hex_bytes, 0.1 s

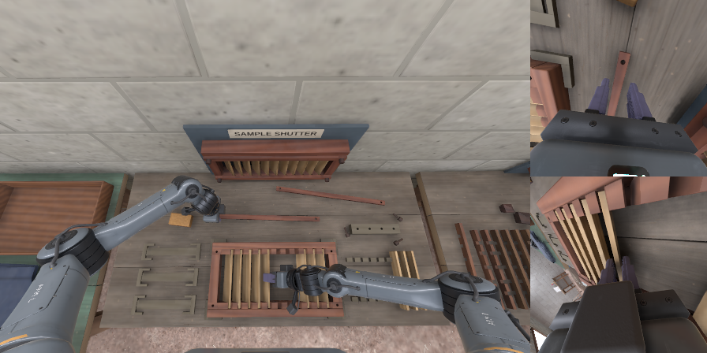R 14 902 -61, -64 76 0, 76 64 0, 16. L -197 887 176, 0 100 0, 1 0 100, 34. Base. Head 0 69. Camera 943, 0 93 36, 100 0 0

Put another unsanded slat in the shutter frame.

7FA8037B3800800800C45800800800800800800A3A800800800800800
